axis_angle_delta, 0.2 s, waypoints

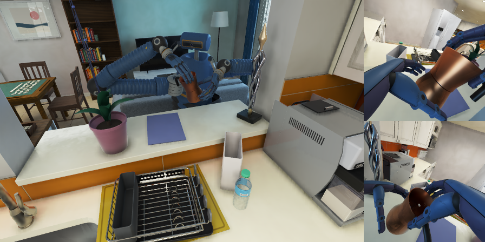R 304 -393 413, 29 35 -89, 91 -38 14, 90, tips 14 -3 146, 23 103 143, 5 102 143, -11 97 138. L 334 -339 329, -50 -72 -49, -85 51 12, 116, tips 15 27 139, 23 -111 142, 6 -111 142, -10 -112 137. Camera 1039 -1094 755, -64 56 -52, 68 73 -4

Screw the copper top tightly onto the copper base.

right position: 0.0 0.0 0.1; rotation: 0.92 -0.40 0.01 0.2; gripper: 7.5; thumb: 0.3 3.9 0.1; index: -0.2 -3.3 -0.1; middle: 0.1 -1.8 -0.1; ring: 0.1 -0.5 0.0
left position: -1.0 -1.4 -1.0; rotation: -0.91 0.41 0.08 0.7
